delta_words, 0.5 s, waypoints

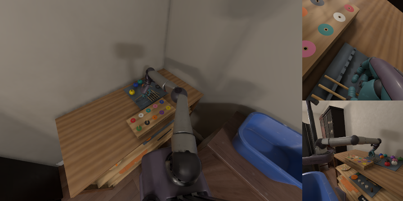R -32 716 644, 24 97 6, -76 23 -61, 2, tips 18 35 107, 18 59 108, 6 44 74, -10 40 66, -21 39 59. Base. Head -8 50. Camera 759, 0 77 64, 100 0 0

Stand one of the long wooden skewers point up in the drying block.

R right 7 down 27 away 2 tipnear 1 open 1t500500499i500500501m500500500r500500500l500500500 B500500500
